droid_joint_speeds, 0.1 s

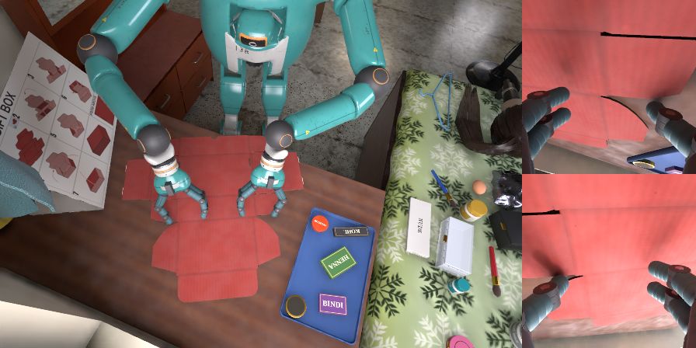R joints 74 52 -58 81 64 -54 -55, 656 -175 25, 44 25 -86, -22 96 16, 79, tips 0 -50 146, 12 47 146, -12 47 146. L joints 81 34 -65 81 45 -65 -19, 635 25 25, 49 -16 -86, 0 98 -18, 76, tips 0 46 145, 12 -47 147, -12 -47 147. Torso joints 433. Base. Camera 971 -15 796, -51 5 -86, -1 100 6

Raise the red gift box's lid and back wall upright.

[0.01, -0.02, 0.00, 0.04, -0.04, -0.03, 0.06, 0.39, 0.000, 0.000, 0.000, 0.000, 0.000, 0.000, 0.000, 0.000, 0.000, -0.02, 0.06, 0.01, 0.06, 0.01, -0.01, 0.00, 0.37, 0.000, 0.000, 0.000, 0.000, 0.000, 0.000, 0.000, 0.000, 0.000, 0.000, 0.000, 0.000, 0.00]
